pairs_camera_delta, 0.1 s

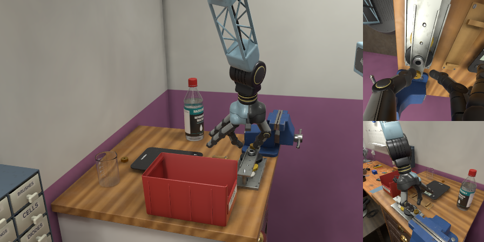R 223 73 1326, 10 79 60, -98 -3 20, 31, tips 0 -30 176, 30 124 157, 0 25 178, -30 122 159. Camera 643, -5 -93 -36

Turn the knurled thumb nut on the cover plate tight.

position x=+29 y=+1 z=-8 rotation rx=-0.1 ry=+0.1 rz=+0.1 grip=-3 thumb thumb_x=+0 thumb_y=+3 thumb_z=-1 index index_x=+0 index_y=+1 index_z=-1 middle middle_x=+0 middle_y=+0 middle_z=+0 ring ring_x=+0 ring_y=+3 ring_z=-3
